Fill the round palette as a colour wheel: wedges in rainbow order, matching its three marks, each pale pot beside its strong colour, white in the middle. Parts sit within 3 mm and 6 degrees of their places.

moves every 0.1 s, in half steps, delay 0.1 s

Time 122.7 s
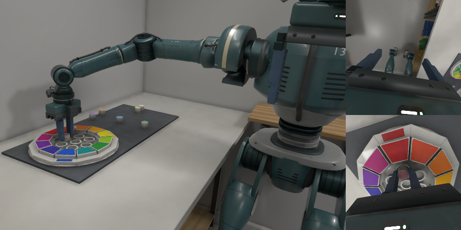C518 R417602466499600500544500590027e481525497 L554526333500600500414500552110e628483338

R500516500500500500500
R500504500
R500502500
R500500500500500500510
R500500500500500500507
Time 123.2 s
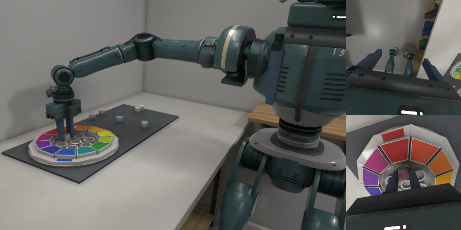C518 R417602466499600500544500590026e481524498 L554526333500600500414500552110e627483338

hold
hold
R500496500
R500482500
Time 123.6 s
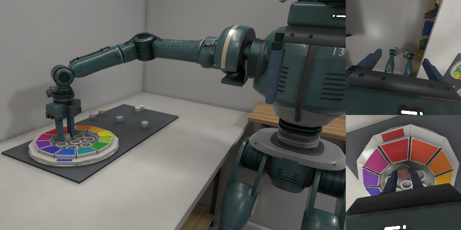C518 R417602466499600500544500590033e481524498 L554526333500600500414500552110e627483338

R501468506
R504462527
R509464553500500500503
R516474589
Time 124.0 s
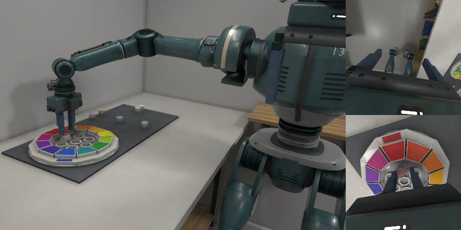C518 R417596469499600500544501590033e482521500 L554526333500600500414500552110e627483338

R521486619
R523494635500500497500e532452533
R523500638e531472532
R523502638
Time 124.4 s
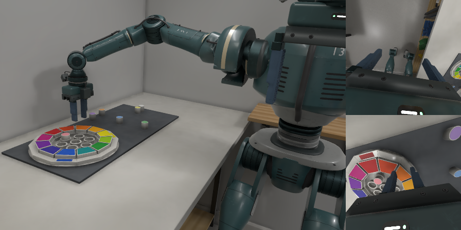C518 R422593494500600500544501590036e488509507 L554526333500600500414500552110e627483338

R522502640
R522500640
R521502637
R520508626
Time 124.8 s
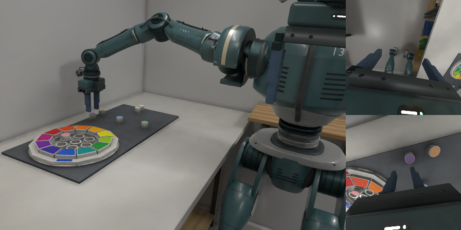C518 R426593523500600499544501590036e493507512 L554526333500600500414500552110e627483338

R518514606
R511518570
R506516538
R502514514e500520503
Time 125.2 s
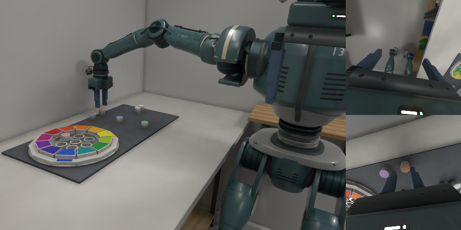C518 R429595542500600499544501590036e493513514 L554526333500600500414500552110e627483338

R499508504
hold
R500502500
hold
hold
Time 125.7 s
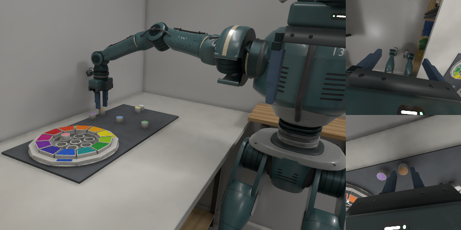C518 R430597544500600500544500590036e493515514 L554526333500600500414500552110e627483338

R501512498
R502524497
R502528497
R500522500502500501463
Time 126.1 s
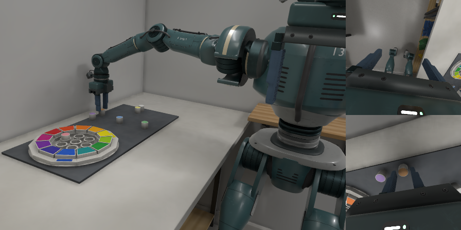C518 R430600543500600500544500590036e493516514 L554526333500600500414500552110e627483338

hold
R500502500500500500500
hold
hold
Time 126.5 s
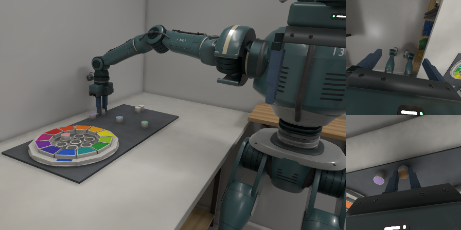C518 R430602543500600500544500590026e492518513 L554526333500600500414500552110e627483338

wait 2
R500480500
R500460497
R500450487501504498500
R499454466501508498500
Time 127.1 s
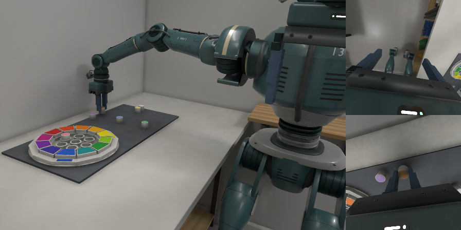C518 R430598543500600500544500590026e493515515 L554526333500600500414500552110e627483338

R498466435502514497500
R497478408504518495500
R496492389505522494500
R494498383505524494500
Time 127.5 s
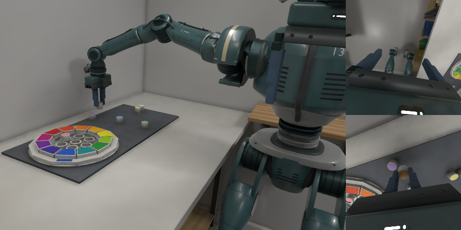C518 R429591531502600502552497586026e495507515 L554526333500600500414500552110e627483338

R495500381505526494500
R495500381504526495500
R495500381505526497500
R493500380507526495500
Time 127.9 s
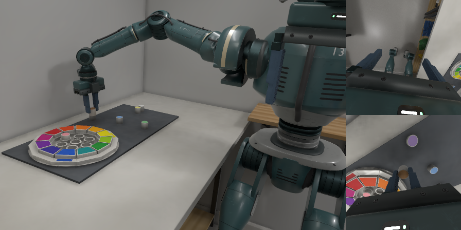C518 R428590506507600506566491575026e492505510 L554526333500600500414500552110e627483338

R492500384507526495500
R493502390507524498500
R495510409506520499500
R497520433504514498500
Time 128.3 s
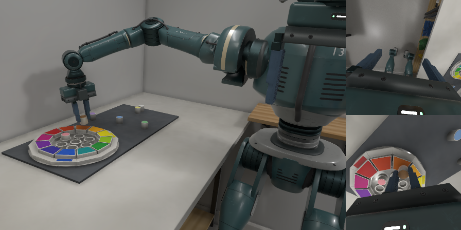C518 R427591482511599509578486561026e486512504 L554526333500600500414500552110e627483338

R499526463501508498500
R498526486
R500518497
R500510500
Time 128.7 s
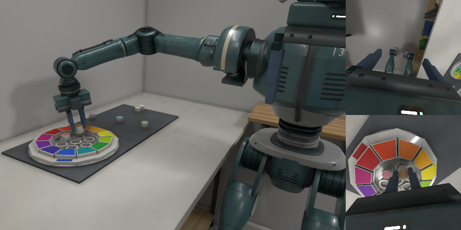C518 R426596472512599510582484556026e482519501 L554526333500600500414500552110e627483338

hold
hold
hold
R500506500
R498510499
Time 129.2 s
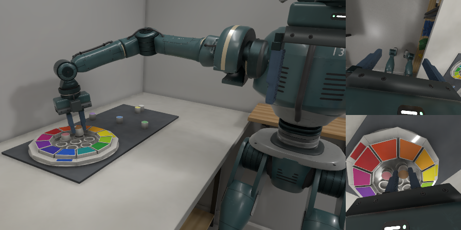C518 R426597472512599510582484556026e482520500 L554526333500600500414500552110e627483338

R497508498499502502500
R494506498496502505500
R500508500489500514500
R504514501483498525500
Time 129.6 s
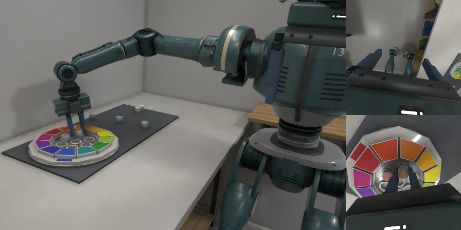C518 R426599472511599509582486555026e482520500 L554526333500600500414500552110e627483338

R506524502487500520500
R504532501
R502528501
R502528501500500497500
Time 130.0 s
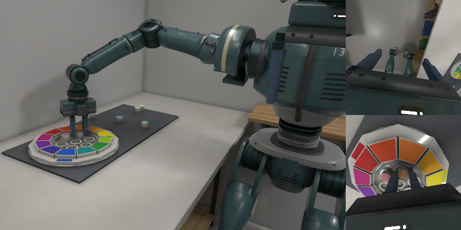C518 R426601472498600500583501556026e485513504 L554526333500600500414500552110e627483338

hold
hold
hold
R500514500
R502504501500500500500
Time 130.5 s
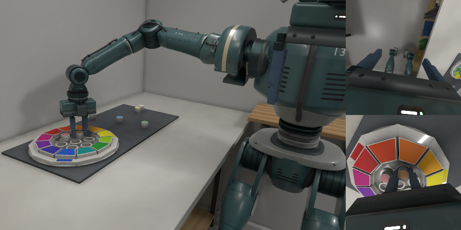C518 R426602472499600500583501556026e485513504 L554526333500600500414500552110e627483338

R502502501
R502500501500500500510
R502500501501500498507
hold
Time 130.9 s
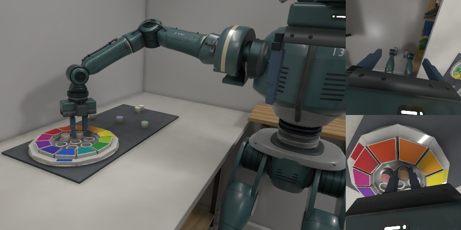C518 R426602472498600500583502556028e485513504 L554526333500600500414500552110e627483338

R498500499500500500500
R498496499
R500484500
R502468504
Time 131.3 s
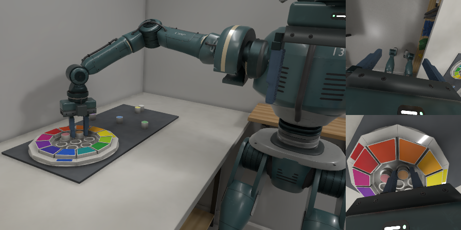C518 R426601472499600500583501556033e485513504 L554526333500600500414500552110e627483338

R511462522500504500500
R521462545500508500500
R536474574500512500500
R548484597498516499503
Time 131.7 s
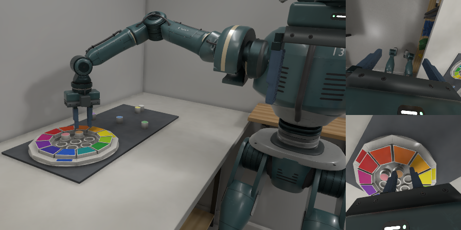C518 R429594479498600500585501553033e489506507 L554526333500600500414500552110e627483338

R557494609500518497500
R556498613500520497500
R556500613500520500500
R556500613500520500500
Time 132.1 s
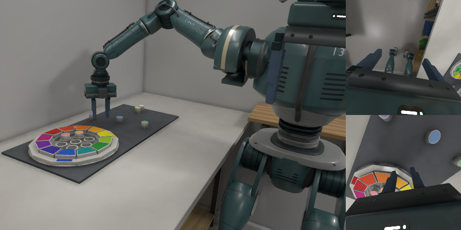C518 R440592501499600500591501541036e499495513 L554526333500600500414500552110e627483338

R557500614501520498500
R556500613501520498500
R554500615501518498500
R554500615500518500500
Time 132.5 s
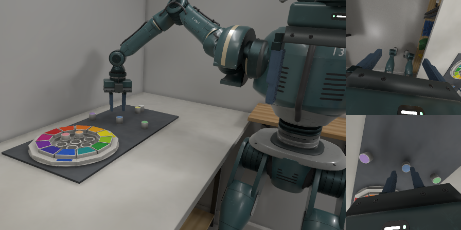C518 R452592525499600500596501527036e509491519 L554526333500600500414500552110e627483338

R556500613500520500500
R554502612501520498500
R549506603501518498500
R541512586501514498500
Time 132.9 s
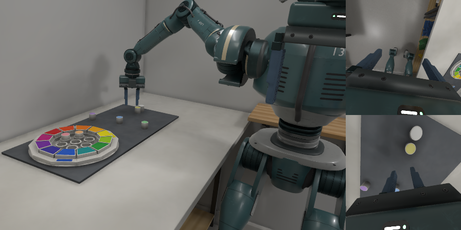C518 R464593549499600500599501514036e519493526 L554526333500600500414500552110e627483338

R528518558500510500500
R514518531
R504514511
R500508503
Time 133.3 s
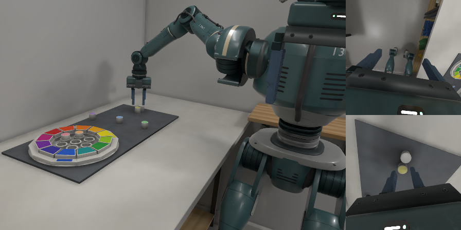C518 R469596560500600500600500508036e523498530 L554526333500600500414500552110e627483338

R500504500
hold
hold
R497514498
R495526496501500498500
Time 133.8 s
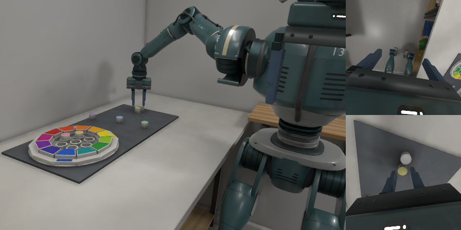C518 R469597560500600500600500508036e522499530 L554526333500600500414500552110e627483338

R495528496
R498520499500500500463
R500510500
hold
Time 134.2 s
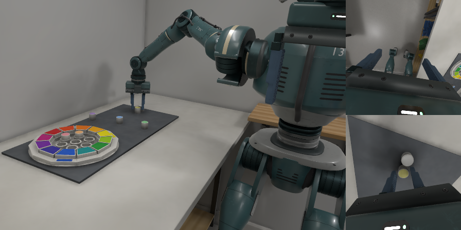C518 R469602560500600500600500508033e520502530 L554526333500600500414500552110e627483338

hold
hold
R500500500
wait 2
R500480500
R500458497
